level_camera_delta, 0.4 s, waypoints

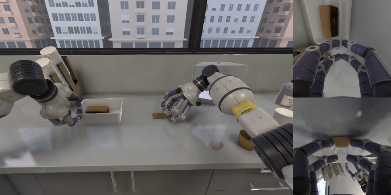R 112 479 728, -73 68 -5, 8 0 -100, 50, tips 30 -38 212, 29 37 212, -29 27 208, -29 -27 208. L -386 430 618, -4 82 57, 5 57 -82, 2, tips 29 10 235, 29 -17 234, -29 -11 234, -29 9 234. Camera 508, 0 46 89, 100 0 0

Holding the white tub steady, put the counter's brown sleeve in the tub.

R499440500500500500485t500508496i500490496m500500500r500500500 L500500500500500500498t500493497i500511495m500509496r500491496
